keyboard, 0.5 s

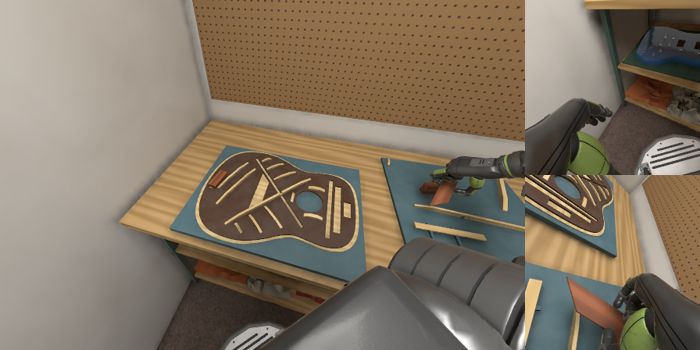R 568 465 395, 12 99 12, -74 1 68, 18, tips 17 24 107, 17 69 108, 6 44 68, -10 41 60, -21 41 54. L -255 660 -76, 37 92 11, 59 -14 -80, 96, tips 15 12 123, 21 -106 124, 4 -106 125, -13 -107 122, -28 -104 102. Base. Head -29 46. Camera 1433, 0 72 70, 100 0 0

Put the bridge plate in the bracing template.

R> a115 f2 w12 k2 q5 j1 x15 thumb 0 1 0 index 0 -1 0 middle 0 0 -1 ring -1 1 0 little 0 0 -1
